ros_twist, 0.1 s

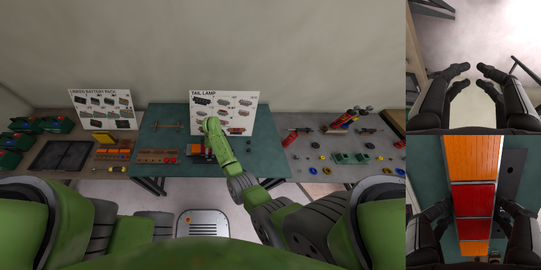R 506 -40 30, -1 0 -100, -100 0 1, 77, tips 19 -47 146, 18 47 146, -18 46 147, -18 -47 147. L 91 588 124, 0 15 -99, -99 -14 -2, 10, tips 18 13 146, 18 -13 146, -18 -13 146, -18 13 146. Base. Head 0 57. Camera 101 2 818, 55 0 -84, 0 -100 0

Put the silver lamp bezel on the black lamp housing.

right_twist: {linear: {x: 0.002, y: 0.001, z: 0.016}, angular: {x: 0.00, y: 0.00, z: 0.00}}
right_gripper: {position: 0.078}
right_thumb: {thumb_x: 0.000, thumb_y: -0.010, thumb_z: 0.000}
right_index: {index_x: 0.000, index_y: 0.017, index_z: 0.000}
right_middle: {middle_x: 0.000, middle_y: 0.017, middle_z: 0.000}
right_ring: {ring_x: 0.000, ring_y: -0.018, ring_z: 0.005}
left_twist: {linear: {x: 0.000, y: 0.000, z: 0.000}, angular: {x: 0.00, y: 0.00, z: 0.00}}
left_gripper: {position: 0.010}
left_thumb: {thumb_x: 0.000, thumb_y: 0.000, thumb_z: 0.000}
left_index: {index_x: 0.000, index_y: 0.000, index_z: 0.000}
left_middle: {middle_x: 0.000, middle_y: 0.000, middle_z: 0.000}
left_ring: {ring_x: 0.000, ring_y: 0.000, ring_z: 0.000}
cmd_vel: {linear: {x: 0.000, y: 0.000}, angular: {z: 0.00}}
head: {pan: 0.00, tilt: 0.00}
